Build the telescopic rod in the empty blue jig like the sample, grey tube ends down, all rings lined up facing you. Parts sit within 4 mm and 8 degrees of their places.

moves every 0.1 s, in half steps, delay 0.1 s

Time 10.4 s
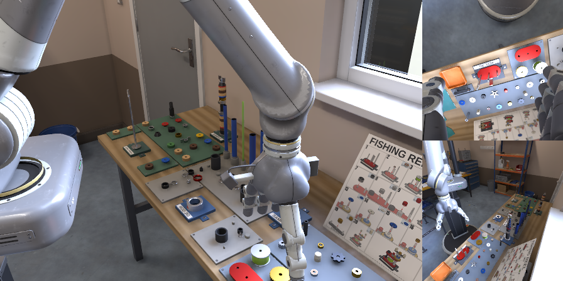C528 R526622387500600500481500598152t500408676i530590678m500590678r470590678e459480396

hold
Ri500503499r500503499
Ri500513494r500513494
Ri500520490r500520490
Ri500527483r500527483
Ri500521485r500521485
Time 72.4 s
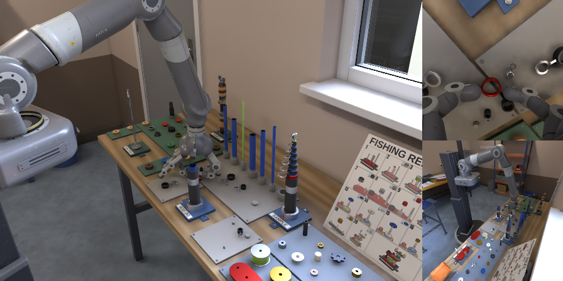C528 R481688542496600501401495515031t500471658i530624657m500526660r470624658e456531507

Rm500495500
Rt500503499m500495500
Rt500503499m500495500
Rt500501498i500499501m500497498r500499501
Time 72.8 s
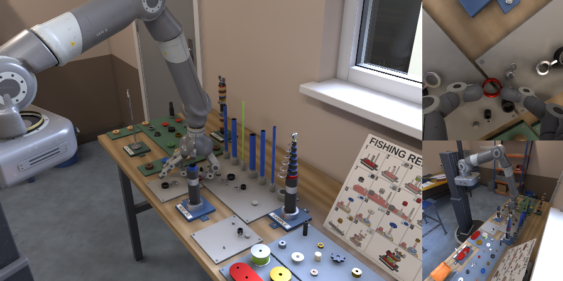C528 R481688542496600501401496515024t500474658i530624657m500522661r470625657e456531507

Rt500503498i500494505m500493496r500493506
Rt500505497i500493506m500489494
Ri500492506m500490495r500492506
Rt500508497i500492506m500489495r500492506
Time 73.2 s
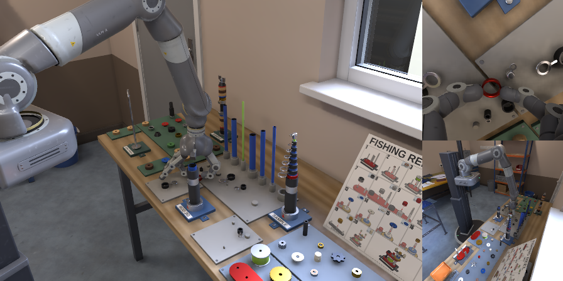C528 R481688542496600501401496515024t500473658i530619662m500521660r470619662e456531507

Ri500492506r500492506
R500496500500502500500i500492505r500492505
R500478500500506500500i500492505m500488495r500492505
R500456500500514500500i500492505r500492505
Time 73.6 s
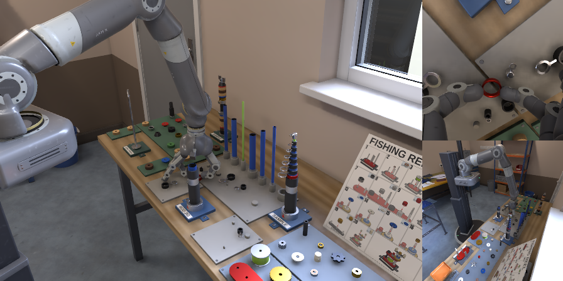C528 R481687541496600501401496516024t500474658i530609669m500521660r470609669e456531507

R500432496500530500500i500492505r500492505e476444491
R500418491500546500500i500492504r500492504e466430489
R499416485500556500500i500493503m500488494e463428487
R498420481499562503500i500495502r500496502e462432485
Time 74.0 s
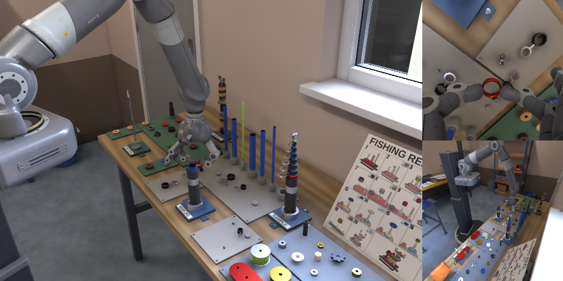C528 R482672540497600503409496542024t500474659i530599674m500521660r470599675e451519505

R498424472499564503500i500497502r500497501
R499430465498564501500
R499438456500564500500
R498444448500566500500
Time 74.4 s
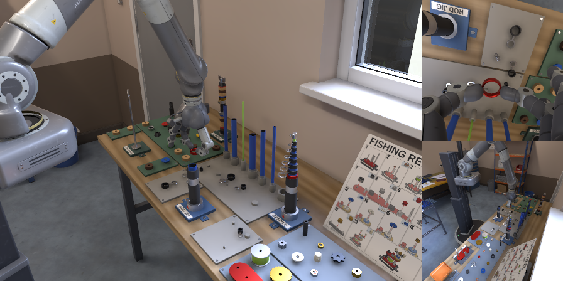C528 R481655534498600504441495580024t500474659i530595676m500521660r470595676e442504501

R498454439498566501500
R499462432498564501500
R499470428499562503500
R499474423501560502500
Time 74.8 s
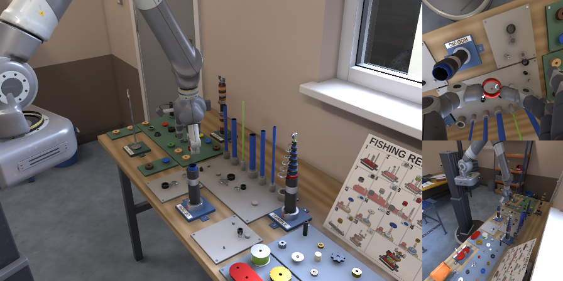C528 R481646520500600505488495599024t500474659i530595677m500521660r470595676e435493494

R498480421500554500500e479476479
R497486428498546501500e483482483
R498496448498532501500
R501506464498518501500
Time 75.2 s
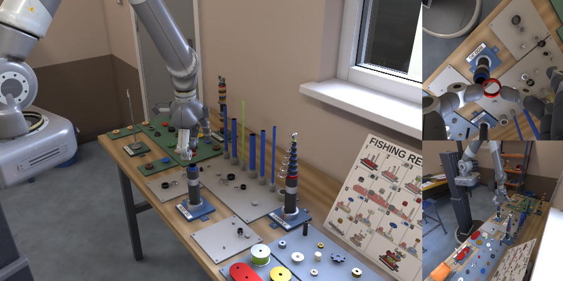C528 R480642502502600505529495596024t500474659i530595677m500521660r470595676e432487487

R500508482498508501500
hold
hold
hold
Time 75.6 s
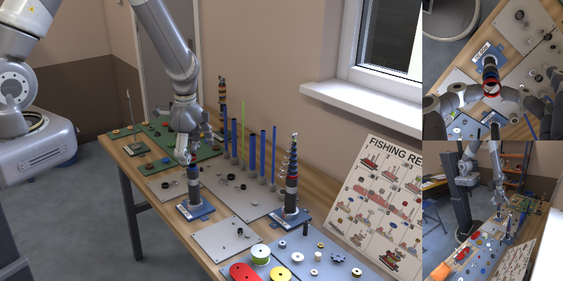C528 R480643500502600504532495595024t500474659i530595677m500521660r470595676e432487487

R502512499
R504522498497500499500
R504522500
R501516502
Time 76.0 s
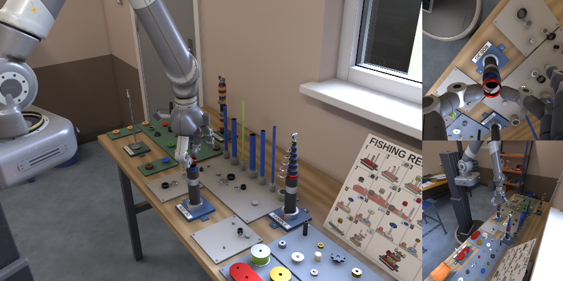C528 R481646500502600503532496595024t500474659i530595677m500521660r470595676e434489488

R500512500
R500508500
R500508500
R500508500
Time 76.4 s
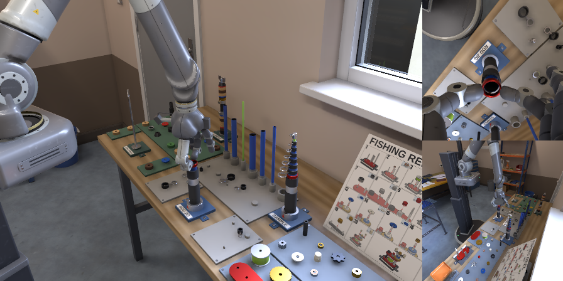C528 R481649500502600503532496595024t500474659i530595677m500521660r470595676e436491489

R500510500
R500510500
hold
hold
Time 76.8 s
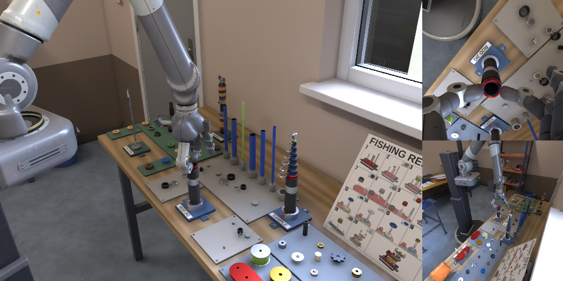C528 R481651500502600503532496595024t500474659i530595677m500521660r470595676e438492490

hold
R499508498
R499514498t500505497m500491495
Rt500502499m500497498
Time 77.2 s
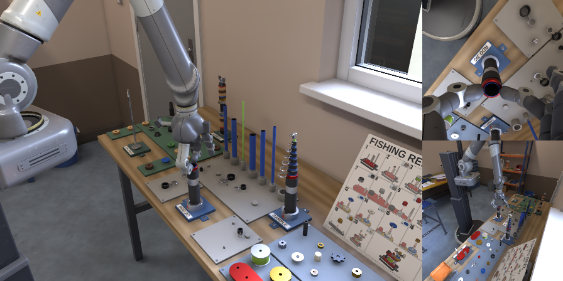C528 R481652500502600503532496595024t500474658i530595677m500521660r470595676e439493490

Rt500499500m500501500
Rt500498500m500502500
Rt500496500m500504500
Rt500495500m500505500
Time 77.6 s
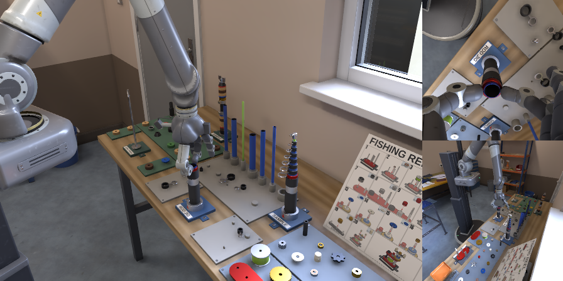C528 R481652500502600503532496595026t500473658i530595677m500523660r470595676e439493490

Rt500495500i500514492m500506500r500514493
Rt500497500i500517491r500517491
Ri500516490r500516490
Rt500503500i500518486m500499500r500519486
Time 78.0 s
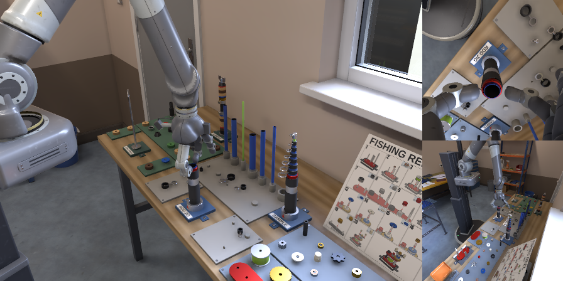C528 R481652500502600503532496595037t500468658i530612667m500529660r470610668e439493490

R501486502m500498499r500514489
R504464503500502500500t500506499i500510492m500495498r500506496
R528448507500508500500t500501500i500508493m500499500r500503498
R562444515500514500500t500502499i500504496m500496499r500498502
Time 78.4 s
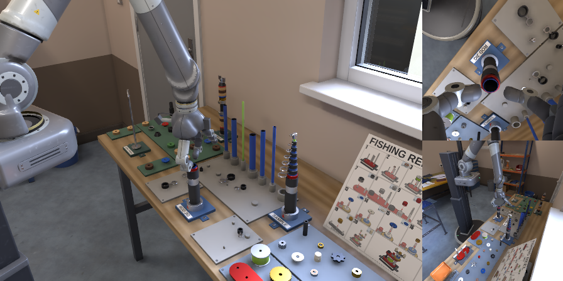C528 R482647500502600503533496594030t500472658i530620661m500526659r470623658e436491489

R591454519500518500500t500501500i500504496m500499501r500501499
R608468518500520500500i500503497m500497499r500501499
R610480523500522500500t500499501i500505495m500501501r500503497e532540527
R607486534502524499500t500502499i500504497m500496499r500502498e533548533
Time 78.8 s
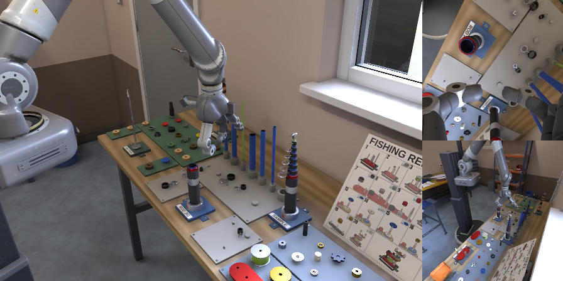C528 R505637505502600503549496587028t500473658i530620662m500524659r470622660e438495493

R592490559502524499500t500501500i500505496m500500501r500504497
R573492580502526499500m500501501
R555498598501524497500r500502498
R543504606501522497500i500502498r500501499
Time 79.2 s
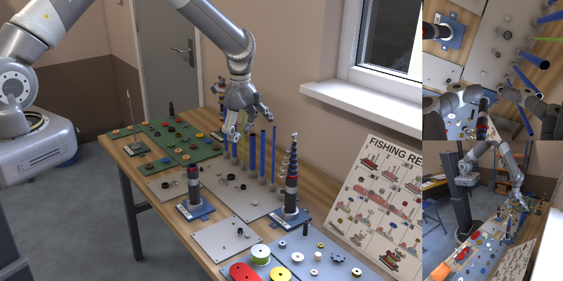C528 R521636519502600503563496577027t500474658i530623659m500524660r470624657e443504500

R537512602501520497500
R535524588503516496500
R528532560503512496500
R517534532502508499500i500503497
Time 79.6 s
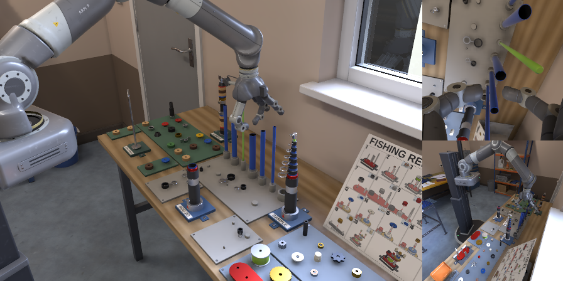C528 R530640541504600503574495567028t500473658i530623659m500524660r470625657e446521512

R508524512
hold
hold
hold
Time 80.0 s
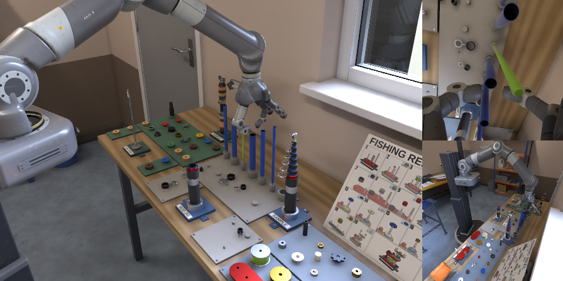C528 R531643542504600503575495566027t500474658i530622659m500524660r470625657e448525512

R500502500
R500510500502500499500
R499518498
R499520498
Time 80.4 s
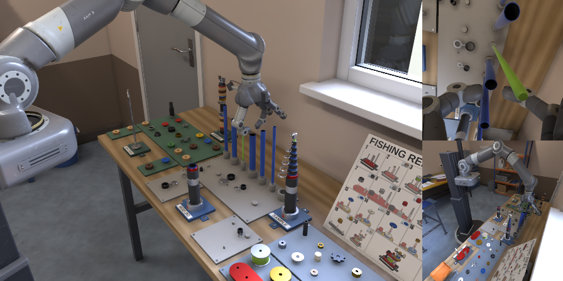C528 R531645542504600504575494566027t500474658i530622659m500524660r470625657e448525512

R498516501t500504500i500502498m500496500
R498512501t500505500m500495500
R500508500m500495500
Rt500503500m500495500
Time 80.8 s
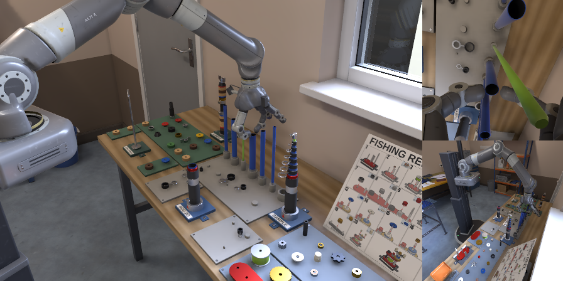C528 R531648542504600504575494566020t500477658i530622660m500521660r470625657e448526512

Rt500503500m500495500
Rt500503500m500495500
Rt500500499m500498500
Rt500501498i500502498m500496497r500498501
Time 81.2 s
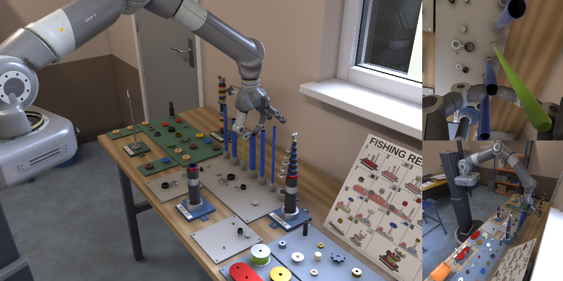C528 R531648542504600504575494566015t500479658i530621660m500517661r470625657e449527512

Rt500504497i500499501m500492495r500493506
Rt500506497i500495504m500490494r500493506
Ri500492506r500492506
Rt500507497i500492506m500489494r500492506
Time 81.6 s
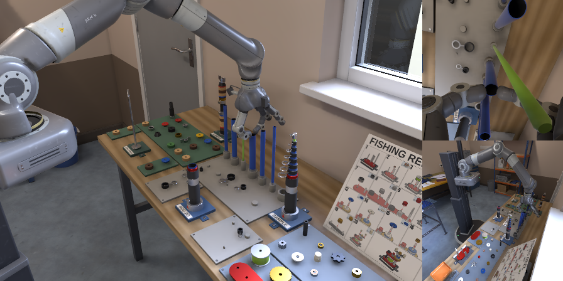C528 R531649542504600504575494566015t500478658i530616664m500516660r470617663e449527512

Ri500492506r500492506
R500496500i500492505r500492505
R500478500i500495503r500492505e488488503
R497456499r500492505
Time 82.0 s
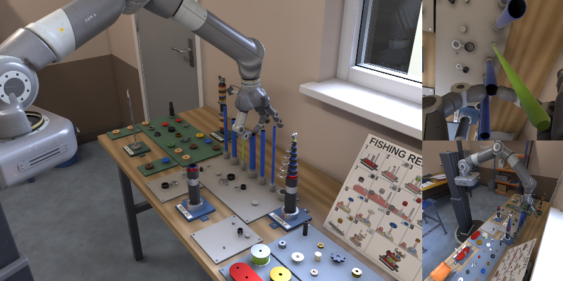C528 R531647542504600504575494566014t500479658i530606671m500517660r470607670e448526513

R489440492500504500500i500496502r500492505
R477434480500508500500i500495503r500492504
R453434460500516500500
R431438442498524501500i500496502
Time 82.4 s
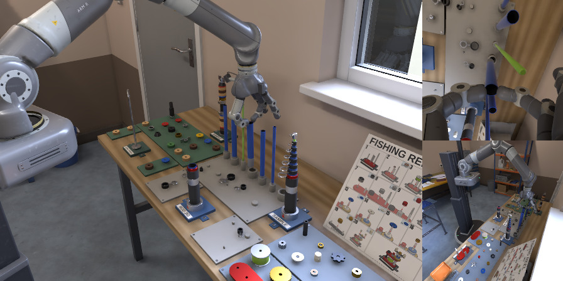C528 R527635539505600504578493562014t500479658i530603673m500516660r470598675e444517511

R421440435498528501500r500497501
R422444433498530501500
R421446431499528503500i500498501e426428471
R418444430499524503500
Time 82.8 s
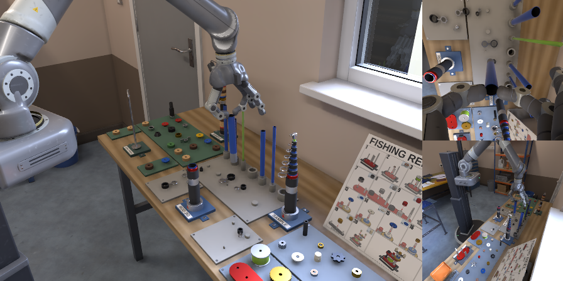C528 R510622525507600503589493544014t500479658i530599675m500516660r470595676e429498506

R414444430498514501500
R415444427
R419452432
R429462438497500504500
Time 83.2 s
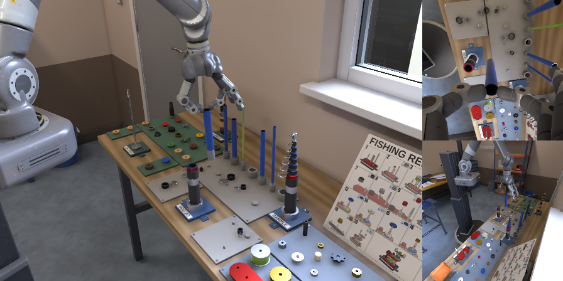C528 R489608507507600504593492536014t500479658i530598675m500516660r470595676e409478489

R447478454
R467494471
R485500487
hold
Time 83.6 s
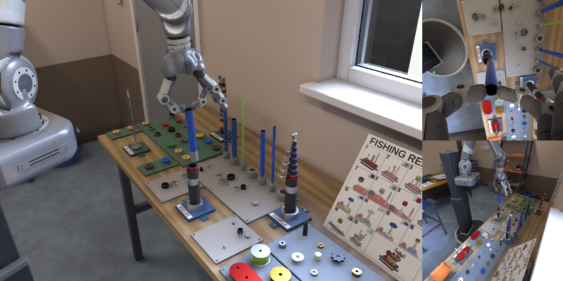C528 R481605500506600503593493536014t500479658i530598675m500516660r470595676e403473480

R500500500
hold
hold
R500502500499500503500
R500504500
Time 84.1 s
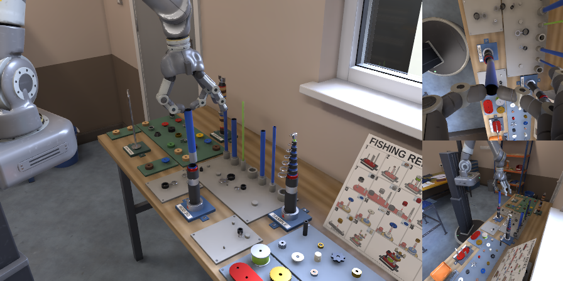C528 R481606500506600502593494536014t500479658i530598675m500516660r470595676e403473480

R502506499499500503500
R499506498500500504500
R500504500499500503500
R500504500
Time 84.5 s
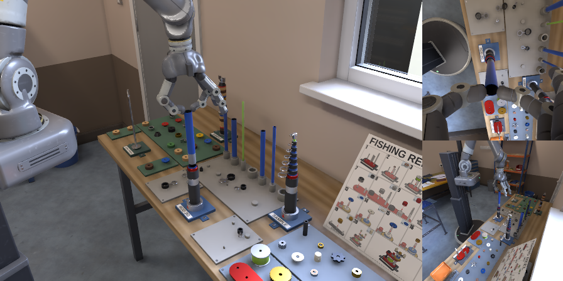C528 R481607500503600502593497536014t500479658i530598675m500516660r470595676e405474483

hold
hold
hold
R500502500
hold
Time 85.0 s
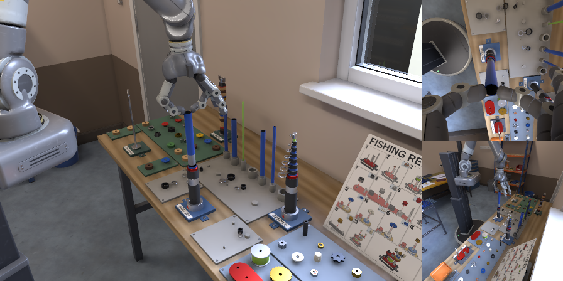C528 R481607500503600501593497536014t500479658i530598675m500516660r470595676e405475483

R500502500
R500504500
R500504500
R500504500
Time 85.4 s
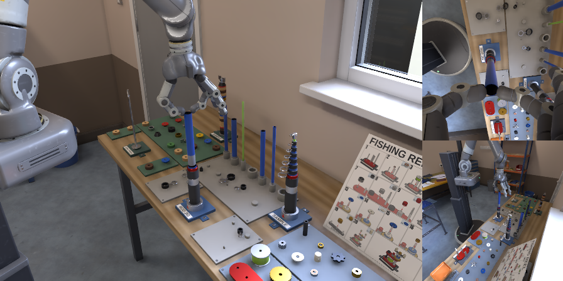C528 R481608500503600501593497537014t500479658i530598675m500516660r470595676e405475483

R500506500
R502508499
R500506500
R500506500
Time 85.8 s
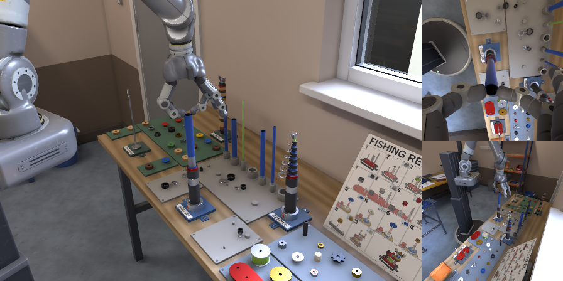C528 R481609500503600501593497537014t500479658i530598675m500516660r470595676e406475484

hold
hold
hold
hold
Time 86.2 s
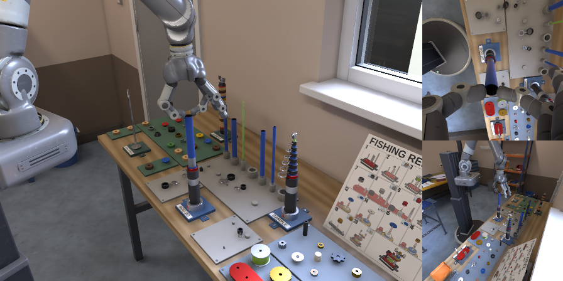C528 R481610500503600501593497536014t500479658i530598675m500516660r470595676e406475485

R498502501
R500508500
R500524500
R500542500e517518532
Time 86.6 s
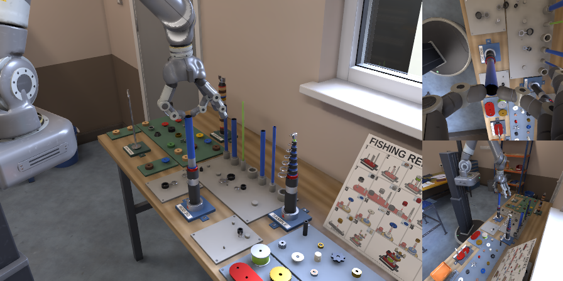C528 R481611500503600501593497536014t500479658i530598675m500517660r470595676e407476485

R500570500
R500592500
R499602498
R501600497
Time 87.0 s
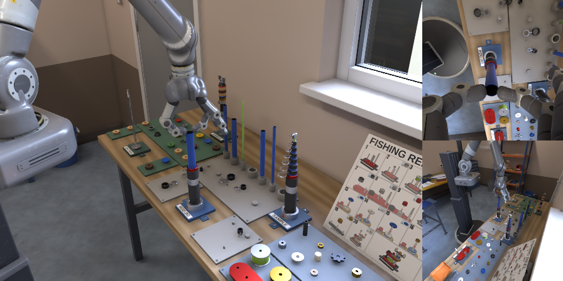C528 R481626500503600501593497537015t500479658i530598675m500517660r470595676e413481493

R499588498
R499572498
R499556498
R500542500
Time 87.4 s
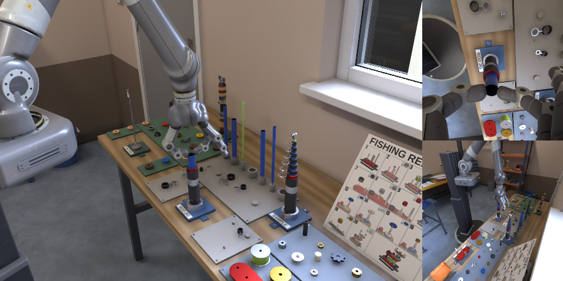C528 R481643500503600501593497536015t500479658i530598675m500517660r470595676e425490499

R500530500
R500520500
hold
hold
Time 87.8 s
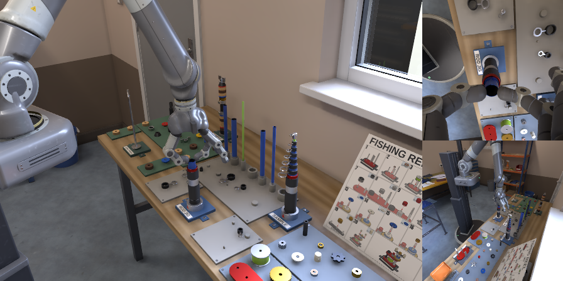C528 R481647500503600501593497536015t500479657i530598675m500517659r470595676e429493500

hold
R500502500t500503499m500494498
R500494500t500500501m500499500
R500494500t500498500m500501500
Rt500497500m500503500
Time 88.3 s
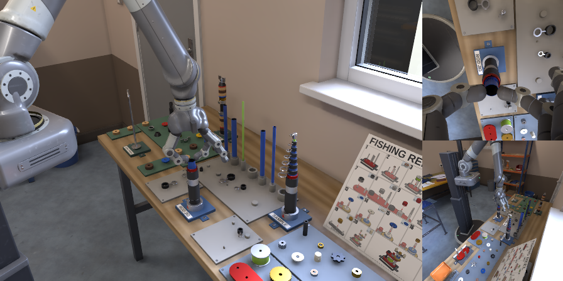C528 R481647500503600501593497537015t500478658i530598675m500517659r470595676e428493500

Rt500495499i500503498m500506500r500504498
Rt500496500i500515491m500506500r500515492
Ri500516490r500520489
Rt500501501i500516489m500501501r500519488
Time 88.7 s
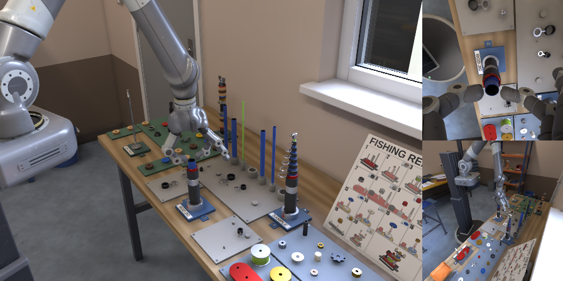C528 R481646500503600501593497536025t500474657i530607670m500522659r470604672e428492500

R501486502i500513490r500515489
R505464506t500501500i500510492r500510492
R515444526
R530434554i500503497r500503497
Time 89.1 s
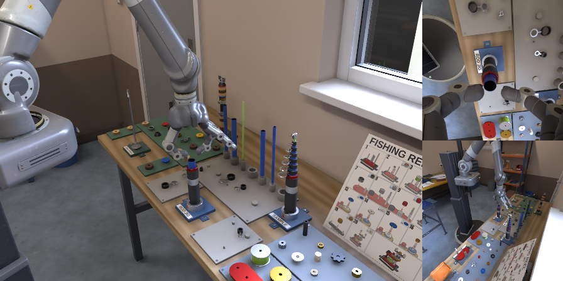C528 R482639503503600502593496536024t500475658i530623659m500523660r470623659e423489499

R543434577e462502527
R549440590499500498500e471514533
R551448595e487520533
R552452597i500501500e500526533
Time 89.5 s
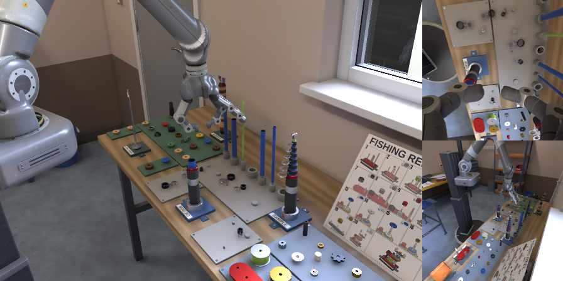C528 R492625522504600501593496536024t500475658i530624657m500523660r470624657e417491505

R555458598e509532533
R557464602502500499500e514540535
R555474602
R556488604503500496500
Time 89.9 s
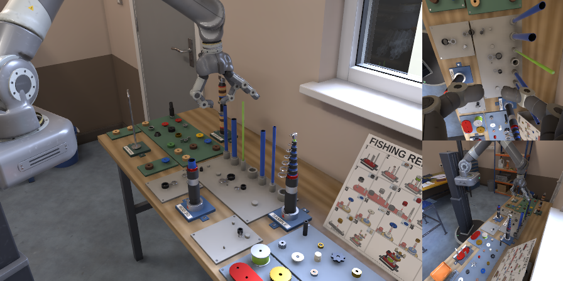C528 R503618541504600501593496536024t500475658i530625657m500523660r470624657e419498511

R554516601
R549548590
R537574564
R524588537
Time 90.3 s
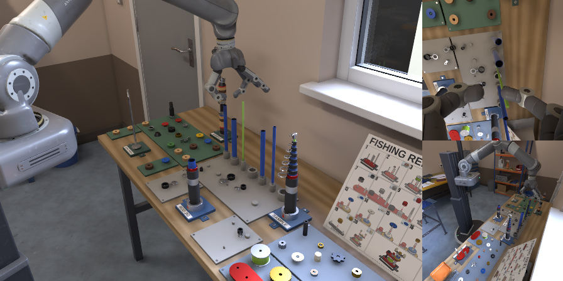C528 R515626563505600501593495536024t500475658i530625657m500523660r470624657e430518522

R512576516
R505556506
R502532499
hold
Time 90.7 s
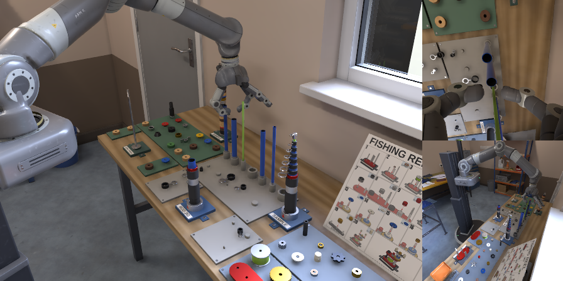C528 R517639566505600502593495536024t500475658i530625657m500523660r470624657e434527524

hold
hold
R500502500
R500510500
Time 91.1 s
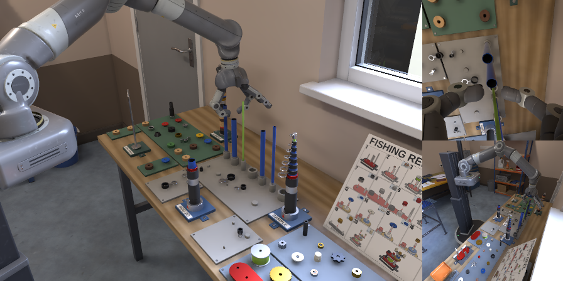C528 R517639566505600502593494536024t500475658i530625657m500523660r470624657e434526524

R500518500501500497500
R502520499
R500518500500500500500t500504500m500495500
R500512500t500505500
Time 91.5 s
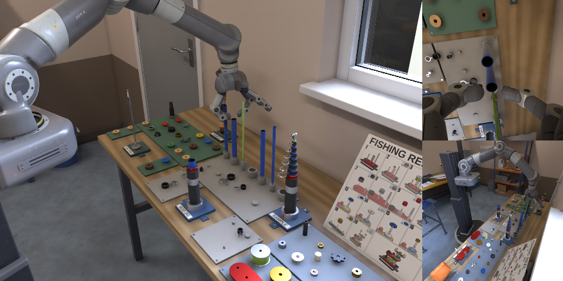C528 R517643566507600503593493536024t500475658i530625657m500523660r470624657e434528524

R500508500m500495500
Rt500504500m500495500
Rm500495500
Rt500503500m500495500
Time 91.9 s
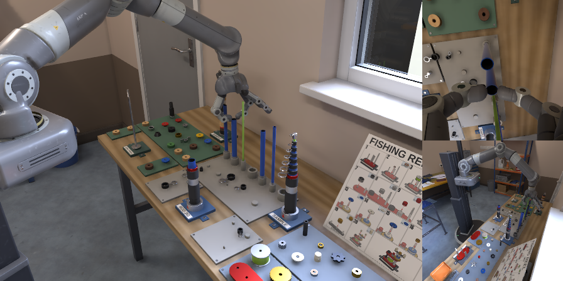C528 R517644566506600502593493536013t500480658i530625657m500516660r470624657e434529525

Rt500499499m500499499
Rt500502498i500498501m500495497r500498502
Rt500504497i500494505m500491495r500495505
Rt500506496i500493506m500490494r500493506
